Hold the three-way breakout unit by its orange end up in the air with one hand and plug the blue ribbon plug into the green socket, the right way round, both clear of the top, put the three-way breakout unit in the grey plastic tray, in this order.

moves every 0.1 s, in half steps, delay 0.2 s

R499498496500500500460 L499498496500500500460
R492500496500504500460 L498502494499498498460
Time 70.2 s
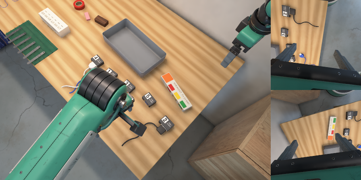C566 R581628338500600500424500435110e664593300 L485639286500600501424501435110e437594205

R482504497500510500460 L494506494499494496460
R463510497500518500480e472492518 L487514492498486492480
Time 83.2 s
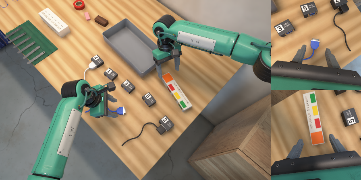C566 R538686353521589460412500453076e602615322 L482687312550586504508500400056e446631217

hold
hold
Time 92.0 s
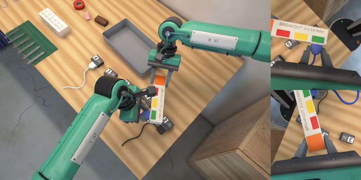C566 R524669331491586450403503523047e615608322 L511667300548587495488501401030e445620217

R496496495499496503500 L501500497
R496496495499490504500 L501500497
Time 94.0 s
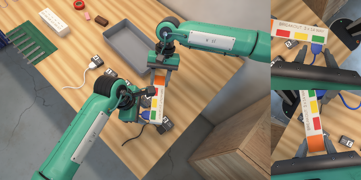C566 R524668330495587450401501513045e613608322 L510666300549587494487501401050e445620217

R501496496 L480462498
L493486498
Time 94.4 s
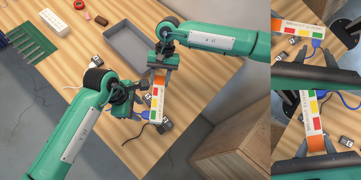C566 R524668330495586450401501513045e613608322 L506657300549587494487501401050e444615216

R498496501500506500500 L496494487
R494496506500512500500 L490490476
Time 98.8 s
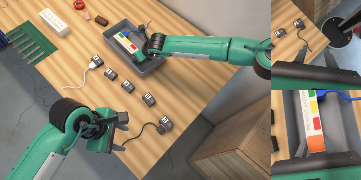C566 R503696382466587536575503566045e598611322 L493648275549587495487501401050e425612194

R499504496
L499498498
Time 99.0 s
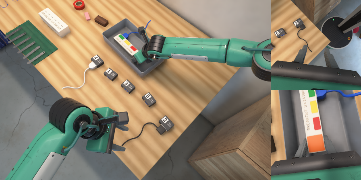C566 R503698382466587536575502566045e598612322 L493648275549587495487501401050e425612194

hold
hold
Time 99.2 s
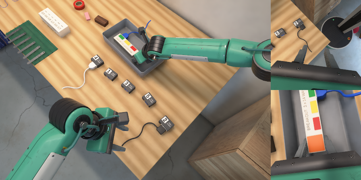C566 R503698382466587537575502566045e598612322 L493648275549587495487501401050e425612194

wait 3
L497500499
hold
hold
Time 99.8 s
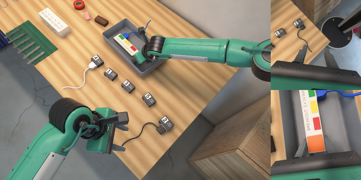C566 R503698382466587537575502566045e597612322 L493648275549587495487501401050e425612194

hold
R501500496
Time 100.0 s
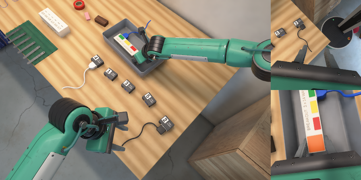C566 R503698382466587537575502566045e597612322 L493648275549587495487501401050e425612194

R499498496501500502513
L501498497
hold
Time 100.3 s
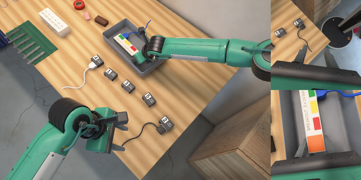C566 R503698382466587536575502566047e598612322 L493649275549587495487501401050e425612194

hold
R503494495
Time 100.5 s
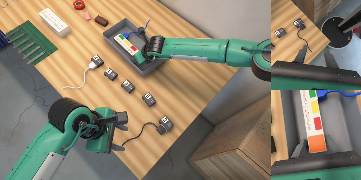C566 R503698382466586537575502566058e598612322 L493648275549587495487501401050e425612194

R504478494
R506454492
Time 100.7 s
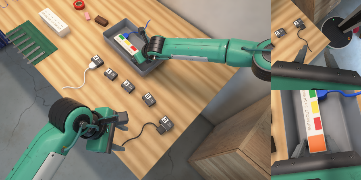C566 R503698382465586537575502566058e598612322 L493648275549587495487501401050e425612194

R506426492
R505408490
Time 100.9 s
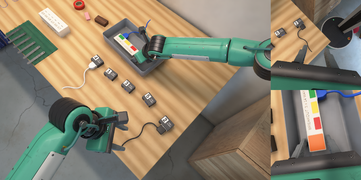C566 R503696382466586537575502566058e599611322 L493648275549587495487501401050e425612194

R504400492
R502400493
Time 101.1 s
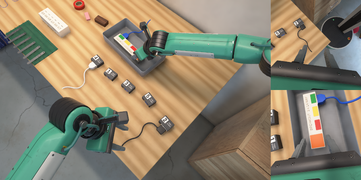C566 R504687381465586537575502566058e601608322 L493648275549587495487501401050e425612194

R503420495e504466494
R503446495
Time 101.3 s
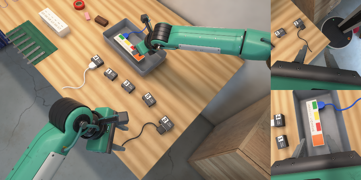C566 R504677381465586537575502566058e604603321 L493648275549587495487501401050e425612194

R501472496
hold
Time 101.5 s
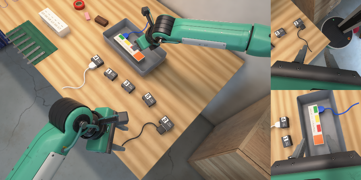C566 R505670380465586537575502566058e606599321 L493648275549587495487501401050e425612194

hold
hold
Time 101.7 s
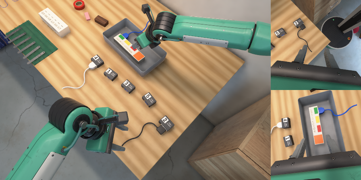C566 R505667380465586537575502566058e606597320 L493648275549587495487501401050e425612194

hold
hold
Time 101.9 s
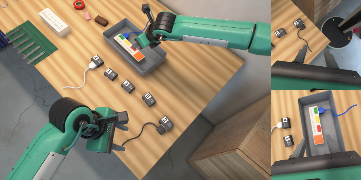C566 R505667380465586537575502566058e606597320 L493648275549587495487501401050e425612194

hold
hold
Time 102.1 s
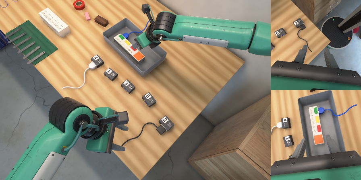C566 R505667380465586537575502566058e606597320 L493648275549587495487501401050e425612194

hold
hold
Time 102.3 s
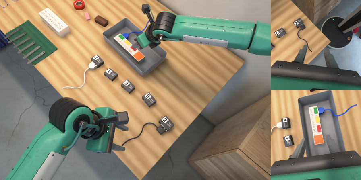C566 R505667380465586537575502566058e606597320 L493648275549587495487501401050e425612194

done
